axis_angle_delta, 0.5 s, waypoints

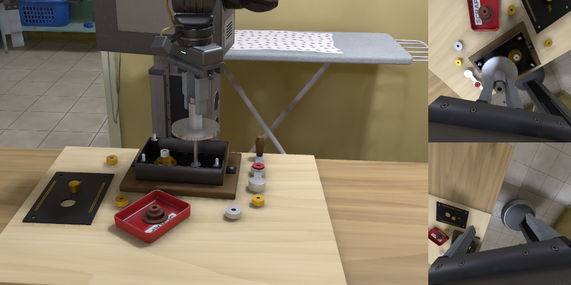R 457 -192 1137, 1 1 -100, -73 -68 -1, 110. L 512 218 1043, 0 0 -100, -61 -79 0, 25. Base. Camera 1326 458 1390, -87 -22 -45, -25 97 1

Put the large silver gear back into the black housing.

right position: 0.0 0.0 0.0
left position: 0.0 0.0 -0.8; rotation: 0.79 -0.53 -0.31 0.1; gripper: 0.0
base: 0.0 0.0 0.0
